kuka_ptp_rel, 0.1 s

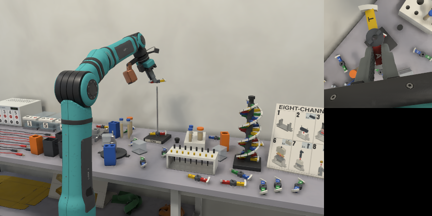R joints -19 1 79 -17 77 -142, 725 161 348, 44 -15 -88, -31 -95 0, 13. Base. Camera -493 -777 590, 78 57 -25, 58 -81 -1

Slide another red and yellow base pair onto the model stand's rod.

PTP_REL {A1 -0.01, A2 -0.01, A3 0.45, A4 0.00, A5 -0.47, A6 0.04}
GRIP(0.0)
